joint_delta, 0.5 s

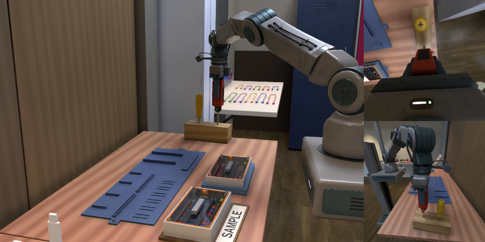R joints 43 62 -29 46 26 77 -55, 474 -558 196, 0 0 -100, -15 -99 0, 42. Torso joints 590. Base. Camera 282 1020 470, 21 -95 -24, -98 -21 0

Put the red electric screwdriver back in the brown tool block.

R499516508523503461494489 B500500500
